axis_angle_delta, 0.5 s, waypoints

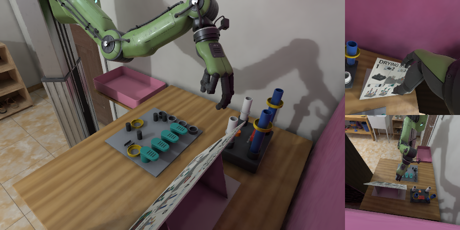R 546 -588 347, -12 -3 -99, 38 -92 -2, 71, tips 15 3 125, 24 90 125, 6 90 125, -10 40 66. Base. Camera 418 -1075 662, 3 79 -61, 100 -4 0

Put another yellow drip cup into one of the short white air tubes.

position: -10.3 11.6 -12.4; rotation: -0.52 0.23 0.82 22.8; thumb: 0.0 0.0 0.0; index: 0.0 0.0 0.0; middle: 0.0 0.0 0.0; ring: 0.0 0.0 0.0
base: 0.0 0.0 0.0
